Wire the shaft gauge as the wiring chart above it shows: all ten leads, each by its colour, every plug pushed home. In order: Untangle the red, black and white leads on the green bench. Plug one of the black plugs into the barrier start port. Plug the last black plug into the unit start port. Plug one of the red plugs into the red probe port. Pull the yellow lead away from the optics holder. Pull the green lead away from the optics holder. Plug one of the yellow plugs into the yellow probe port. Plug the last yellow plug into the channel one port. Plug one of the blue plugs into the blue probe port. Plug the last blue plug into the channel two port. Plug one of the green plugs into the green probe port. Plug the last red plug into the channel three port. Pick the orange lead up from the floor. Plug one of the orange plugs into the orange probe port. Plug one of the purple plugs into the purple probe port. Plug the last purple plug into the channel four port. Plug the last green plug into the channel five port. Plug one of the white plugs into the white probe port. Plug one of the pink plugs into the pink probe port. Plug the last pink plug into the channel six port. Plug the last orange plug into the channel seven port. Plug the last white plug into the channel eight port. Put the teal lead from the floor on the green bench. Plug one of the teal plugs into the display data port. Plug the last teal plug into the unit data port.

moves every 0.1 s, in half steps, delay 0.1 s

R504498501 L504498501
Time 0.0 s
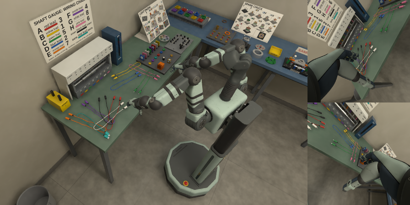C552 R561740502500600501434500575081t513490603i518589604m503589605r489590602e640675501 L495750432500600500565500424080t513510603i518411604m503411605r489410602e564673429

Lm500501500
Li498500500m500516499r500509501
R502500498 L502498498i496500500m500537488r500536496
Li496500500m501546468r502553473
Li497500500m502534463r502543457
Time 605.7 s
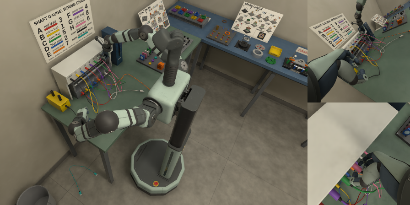C552 R420755544439568459529567569015t514520590i514559591m505536558r492534551e504676520 L428750414515591539528534410013t514479590i514442591m506463562r492466555e472669355

Rm500500503r500499504
Rm500500502
Ri500499500r500500502
Rm500500501
R506498501
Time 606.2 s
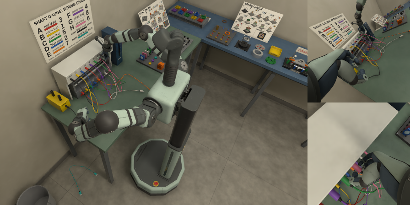C552 R420755544439568459529567569014t514521590i514558591m505536562r492533555e504676520 L428750414515591539528534410013t514479590i514442591m506463562r492466555e472669355

R509492504
R515486507
R527480505
R539476497
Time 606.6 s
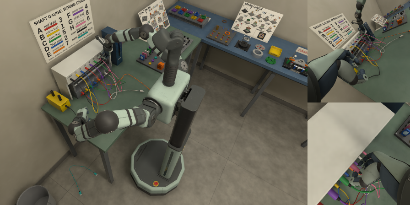C552 R423753545439568459529567569014t514521590i514558591m505536562r492533555e507673520 L428750414515591539528534410013t514479590i514442591m506463562r492466555e472669355

R552478486500496500500
R560484477502492500500
R560496477504484499500
R552506482507476497500
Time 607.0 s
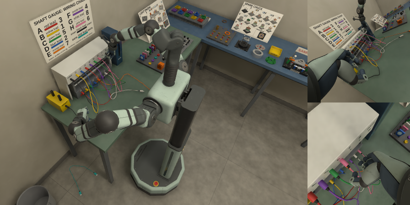C552 R433750542441568458526566570014t514521590i514558591m505536562r492533555e513667520 L428750414515591539528534410013t514479590i514442591m506463562r492466555e472669355

R547516489509468498500
R544522496509462498500
R544522496510460500500
R544522496510462500500e503494496
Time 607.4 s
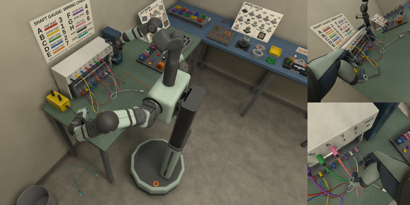C552 R443754539455573448506560580014t514521590i514558591m505536562r492533555e517662519 L428750414515591539528534410013t514479590i514442591m506463562r492466555e472669355

R546522495510462500500
R544522494510462502500
R544522496512460502500
R544522496511460504500
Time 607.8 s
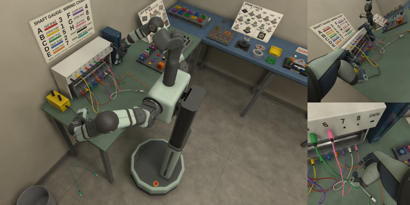C552 R451759538467576444486555583014t514521590i514558591m505536562r492533555e518661519 L428750414515591539528534410013t514479590i514442591m506463562r492466555e472668355

R544522496509462504500
R544524494509462504500
R544522494509462506500
R544522494509460506500
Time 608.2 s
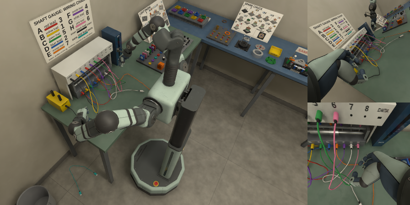C552 R461764537482580443459547578014t514521590i514558591m505536562r492533555e520661521 L428750414515591539528534410013t514479590i514442591m506463562r492466555e472669355

R544522494507460507500
R544524494507462507500
R544524494507462507500
R544522494506460509500
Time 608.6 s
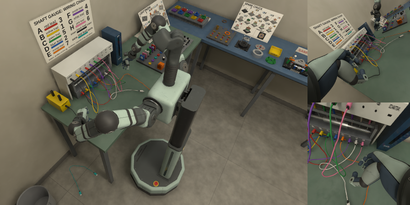C552 R469769536492582444439541568014t514521590i514558591m505536562r492533555e522662525 L428750414515591539528534410013t514479590i514442591m506463562r492466555e472669355

R544522492506460509500
R544524494504462509500
R544524494504462511500
R544522492504460511500
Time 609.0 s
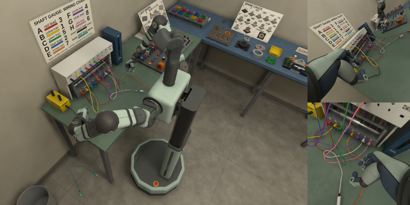C552 R479774535503585447418533546014t514521590i514558591m505536562r492533555e525665533 L428750414515591539528534410013t514479590i514442591m506463562r492466555e472669355

R544522492502460511500
R544524492502462511500
R544524494502462511500
R546522495500460510500
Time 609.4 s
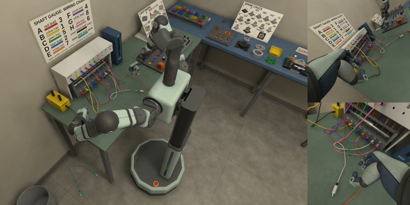C552 R488780533511586450406525522014t514521590i514558591m505536562r492533555e527670539 L428750414515591539528534410013t514479590i514442591m506463562r492466555e472669355

R544522494500460512500
R544524492498462512500
R544524492498462512500
R544524492498460510500
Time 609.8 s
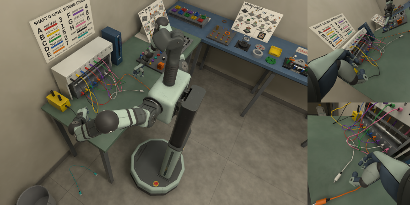C552 R497785532518587454402517494014t514521590i514558591m505536562r492533555e529676546 L428750414515591539528534410013t514479590i514442591m506463562r492466555e472669355

R544522494496460509500
R544522494496462509500
R544524492494462509500
R544524492494462509500
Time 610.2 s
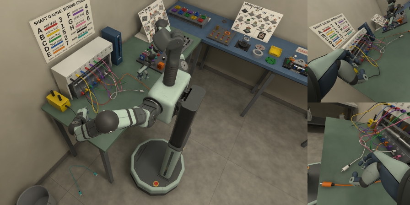C552 R506790531524587457406510467014t514521590i514558591m505536562r492533555e529683550 L428750414515591539528534410013t514479590i514442591m506463562r492466555e472669355

R544524492492462509500
R544524492492462509500
R541528490493466507500
R537534487495474505500
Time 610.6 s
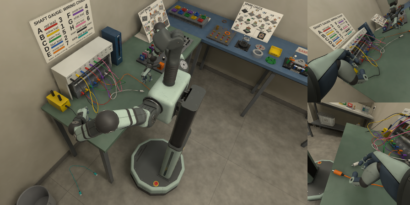C552 R515795530530586460418502443014t514521590i514558591m505536562r492533555e527690552 L428750414515591539528534410013t514479590i514442591m506463562r492466555e472669355

R528534483497484504500
R519530485500492502500
R512518490
hold
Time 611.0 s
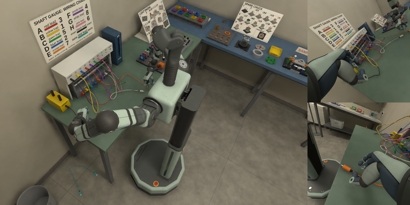C552 R519801527532586461423500436014t514521590i514558591m505536562r492533555e525696553 L428750414515591539528534410013t514479590i514442591m506463562r492466555e472669355

R502500498500500500500
hold
R500500498
R504508489500502500500
R508518479
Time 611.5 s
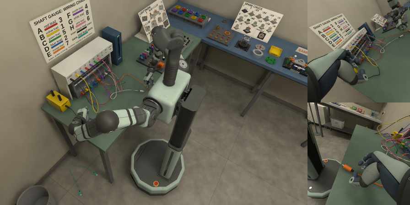C552 R519802527532587461423500436014t514521590i514558591m505536562r492533555e525696553 L428750414515591539528534410013t514479590i514442591m506463562r492466555e472669355

R509526473500502500500
R509530475500502500500
R508530481
R506526491500502500500
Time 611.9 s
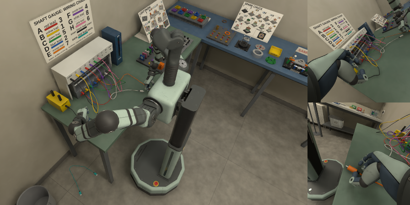C552 R520807522532586461422500438014t514521590i514558591m505536562r492533555e523701554 L428750414515591539528534410013t514479590i514442591m506463562r492466555e472669355

R505520497
R505516497
R502510498
hold
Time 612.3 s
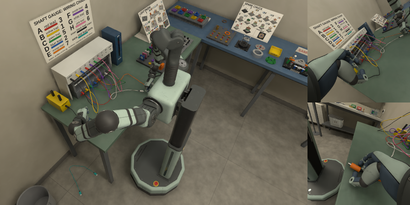C552 R521811521531586460421500438014t515521590i514557591m505536562r492533555e523706555 L428750414515591539528534410013t514479590i514442591m506463562r492466555e472668355

hold
hold
R502500500t500502500i500499501
R502496500t500505500i500496501
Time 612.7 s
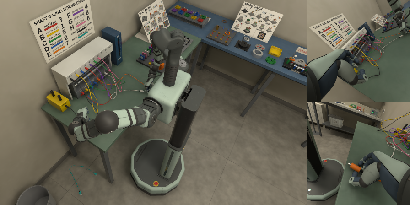C552 R521811521531586461421500438013t515521590i514557591m505536562r492533555e523706555 L428750414515591539528534410013t514479590i514442591m506463562r492466555e472669355

hold
Rt500504500i501495500
R504498499i501495500
Rt500502500i501495500
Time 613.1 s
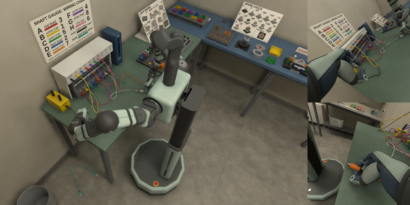C552 R521811521532586461421500438006t515525590i515552592m505536562r492533555e523705555 L428750414515591539528534410013t514479590i514442591m506463562r492466555e472669355

Rt500502500i500495500
R500496500t500500499i500498499
R500488500t500504498i501495497m500500498r500501498
R502476500t501508496i502492495m500500497r500500497
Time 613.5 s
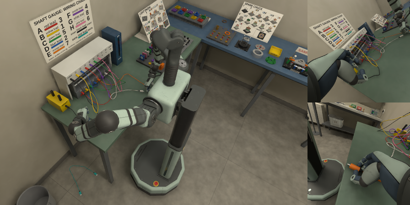C552 R521810521531586461421500438004t515526590i515549592m505536562r492534555e523705554 L428750414515591539528534410013t514479590i514442591m506463562r492466555e472669355

R502464498t501509496i502492495
R502458498t501511495i501491495m500500497r500500498
R502470498r500500498
Rt501510496m500500497r500500498
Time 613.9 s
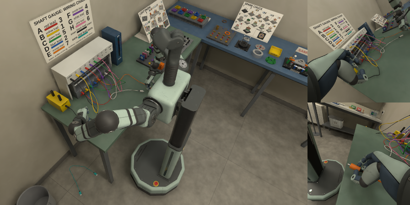C552 R521803521531586461421500438003t514527590i515548591m505536558r492534552e523699553 L428750414515591539528534410013t514479590i514442591m506463562r492466555e472669355

R502498500r500500498
Rm500500497r500500498
R500498502t502512494i502489494r500501498
R489492504500508498500t502514493i503487493m500500498r500501498
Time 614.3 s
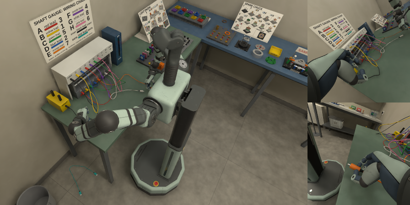C552 R521803521532586461421500438002t514527590i515548591m505536555r492534550e523697553 L428750414515591539528534410013t514479590i514442591m506463562r492466555e472669355

R476484508503516496500t502515493i502486492m500501498
R461474513505526495500t502516492r500501499
R448466516505534495500m500501499r500501499
R441462519503538493500
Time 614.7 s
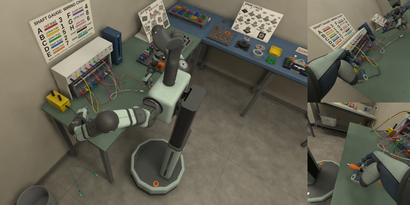C552 R514799523529586459414504449003t514527590i516548592m505537553r492535548e525693552 L428750414515591539528534410013t514479590i514442591m506463562r492466555e472669355

R441462519504538491500
R441462519504538491500
R442460517503538493500
R441462519502538492500
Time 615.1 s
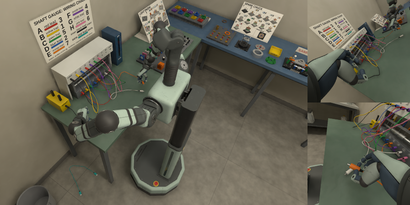C552 R501791527522586454404511475003t514528590i516548592m505538553r492536547e527685550 L428750414515591539528534410013t514479590i514442591m506463562r492466555e472669355

R441462519502538490500
R441462519502538490500
R441462519502538492500
R441462519500538492500
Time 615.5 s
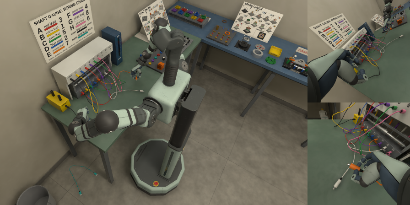C552 R487782531513585449402519505003t514528590i516548592m505538553r492536547e527675544 L428750414515591539528534410013t514479590i514442591m506463562r492466555e472669355

R443462519498538489500
R443460519498540489500
R442460517498540491500
R441462519498538491500e482480466
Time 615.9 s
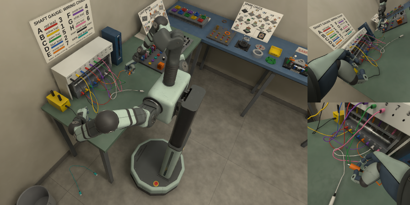C552 R476775534506584446408525529003t514528590i516548592m505538553r492536547e526670539 L428750414515591539528534410013t514479590i514442591m506463562r492466555e472669355

R441462519498538491500
R443462519496538491500
R443462519495538493500
R452468517495538493500t503515492i502485491
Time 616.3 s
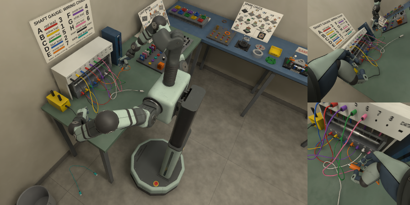C552 R461766538495582443422533554003t514528590i516548592m505538553r492536547e523666531 L428750414515591539528534410013t514479590i514442591m506463562r492466555e472669355

R458472514495538493500
R474480509493538493500
R484486507493540495500
R491490504493540495500
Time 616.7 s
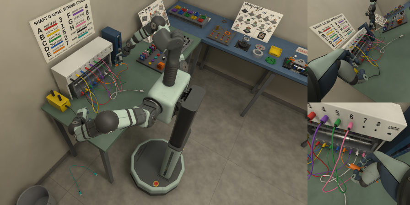C552 R454762540485580442439538569003t515527590i516548592m505538553r492536547e522664528 L428750414515591539528534410013t514479590i514442591m506463562r492466555e472669355

R493492503493538495500
R496494501491538494500
R495494503491538496500
R493492503491538496500
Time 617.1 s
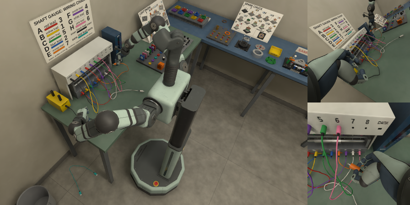C552 R452760541470577444465546582003t515527590i516548592m505538553r492536547e521662524 L428750414515591539528534410013t514479590i514442591m506463562r492466555e472669355

R493492503493538497500
R495492503492538498500
R495492503490538498500
R493492503490538498500
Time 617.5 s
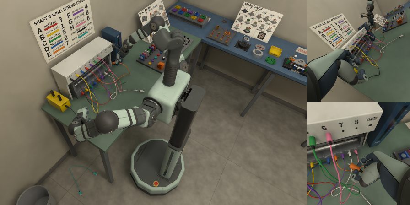C552 R449759541457575449489552585003t515527590i516548592m505538553r492536547e521661522 L428750414515591539528534410013t514479590i514442591m506463562r492466555e472669355

R493494503490538500500
R495494503490538500500
R496494501490538500500
R494492501492538500500
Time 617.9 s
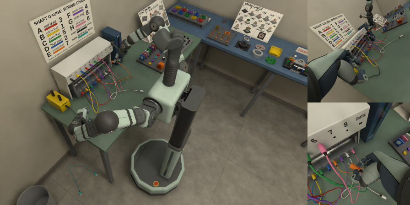C552 R447757542444571457513558581003t515527590i516548592m505538553r492536547e520661521 L428750414515591539528534410013t514479590i514442591m506463562r492466555e472669355

R494492501491538502500
R493492503491538504500
R493494503491538504500
R491496506491534502500
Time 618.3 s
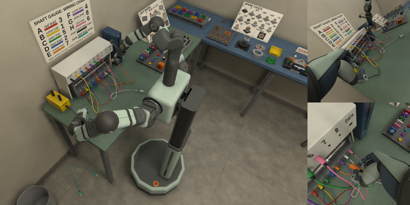C552 R445756542433568470532563570003t515527590i516548592m505538553r492536547e519661520 L428750414515591539528534410013t514479590i514442591m506463562r492466555e472669355

R484496509493528503500
R472496517495520503500
R465498522498512502500
R465498524
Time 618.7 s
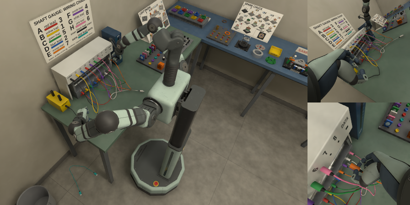C552 R440755545428566478541566562003t515527590i516548592m505538553r492536547e517663520 L428750414515591539528534410013t514479590i514442591m506463562r492466555e472669355

R471498521
R487498512
R499498504
hold
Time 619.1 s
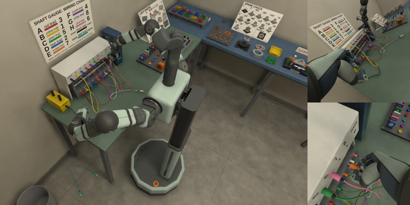C552 R434755548428566478542566562003t515527590i516548592m505538553r492536547e513667521 L428750414515591539528534410013t514479590i514442591m506463562r492466555e472668355

hold
hold
hold
hold
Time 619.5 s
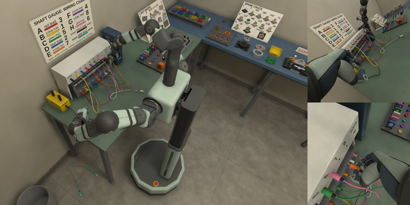C552 R435755548428566478542566562003t515527590i516548592m505538553r492536547e513667521 L428750414515591539528534410013t514479590i514442591m506463562r492466555e472668355

hold
hold
hold
hold
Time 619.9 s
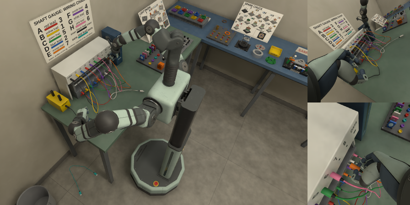C552 R435755548428566478542566562003t515527590i516548592m505538553r492536547e513667521 L428750414515591539528534410013t514479590i514442591m506463562r492466555e472669355

hold
hold
hold
hold
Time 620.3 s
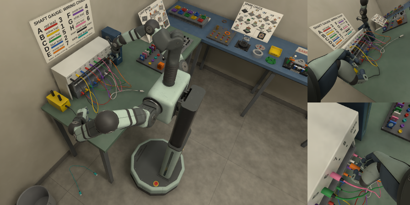C552 R435755548428566478542566562003t515527590i516548592m505538553r492536547e513667521 L428750414515591539528534410013t514479590i514442591m506463562r492466555e472669355

hold
hold
hold
R487498512496494497500
R475498524493488493500
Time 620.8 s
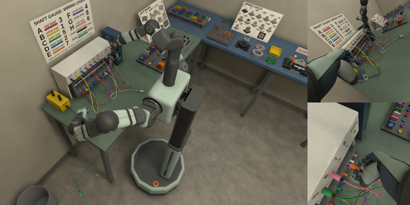C552 R434755548428566478542566562003t515527590i516548592m505538553r492536547e513668521 L428750414515591539528534410013t514479590i514442591m506463562r492466555e472669355

R475500522495490493500
R485500513
R493498507
R497496504
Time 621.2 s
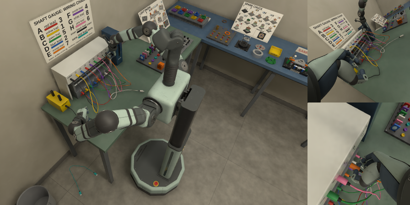C552 R429755552432568472541566562003t515527590i516548592m505538553r492536547e510672523 L428750414515591539528534410013t514479590i514442591m506463562r492466555e472669355

hold
R500498502
hold
hold
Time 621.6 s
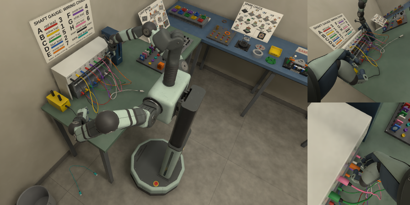C552 R429755552432568473541566562003t515527590i516548592m505538553r492536547e509672523 L428750414515591539528534410013t514479590i514442591m506463562r492466555e472668355

R502498502
hold
R499498504t503517491i503484489
R495498507t503517490
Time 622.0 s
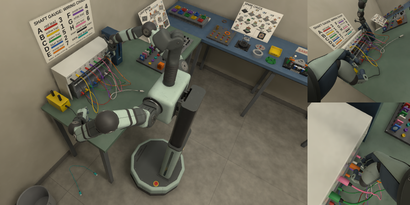C552 R429755552432568473541566562003t515527590i516548592m505538553r492536547e509672523 L428750414515591539528534410013t514479590i514442591m506463562r492466555e472669355

R490496508
R488496510
R486496509
R484494509
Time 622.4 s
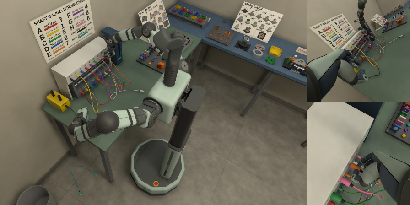C552 R428755553432568472541566562002t515528590i515548592m505538553r492536547e508674523 L429750414515591539528534410013t514479590i514442591m506463562r492466555e472669355

hold
R489496506
hold
hold
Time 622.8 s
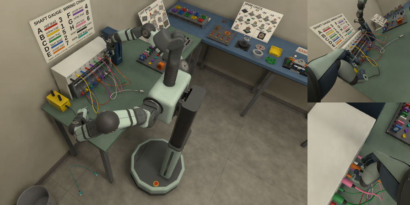C552 R427755553432568472542566562002t514528590i515548592m505538553r492536547e507674523 L428750414515591539528534410013t514479590i514442591m506463562r492466555e472669355

R493496505
R495498505
R497498504
R499500504
hold
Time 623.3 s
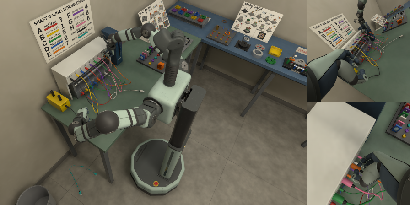C552 R427755553432568473541566562002t514528590i515548592m505538553r492536547e508674523 L428750414515591539528534410013t514479590i514442591m506463562r492466555e472669355

R499498504
hold
R499498504t504516491i504483488
hold
Rt502509496i502491495
Rt500501500i501500500
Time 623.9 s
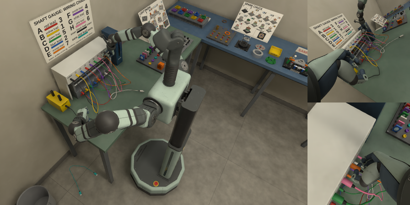C552 R427755553432568473541566562002t515528590i515548592m505538553r492536547e508674523 L428750414515591539528534410013t514479590i514442591m506463562r492466555e472669355

Rt500499500i500501500
hold
Rt500499500i499500500
Rt500498500i500501500
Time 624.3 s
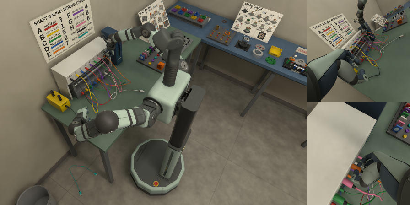C552 R426755554432568473541566562005t514527590i515550592m505538553r492536547e508674523 L428750414515591539528534410013t514479590i514442591m506463562r492466555e472669355

Rt500494501i500505499
Rt500492500i499510499m500499504r500499504
Rt500495500i499507499m500498506
Rt500499500i499503500m500499506r500499505
